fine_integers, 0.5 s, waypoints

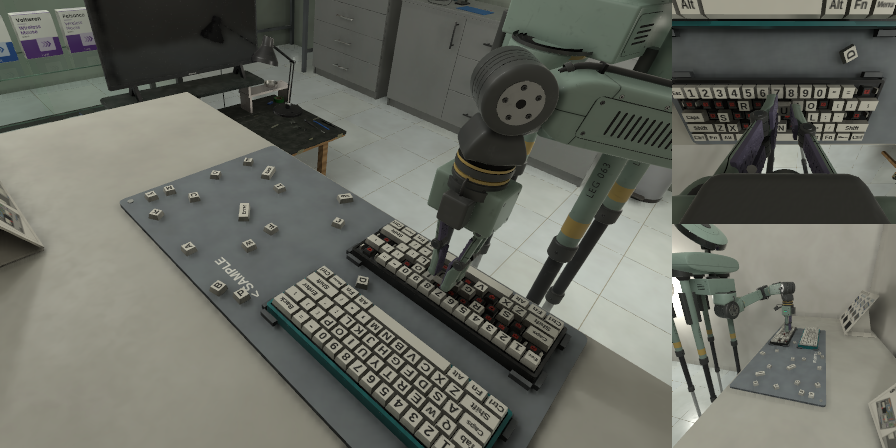R 570 135 65, 0 0 -100, 14 -99 0, 15. Camera 949 334 440, -51 -59 -62, -79 60 8
56953,13544,6535,31302,2156,14,1518

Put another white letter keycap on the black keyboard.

56945,13500,5439,31299,2167,8,2131
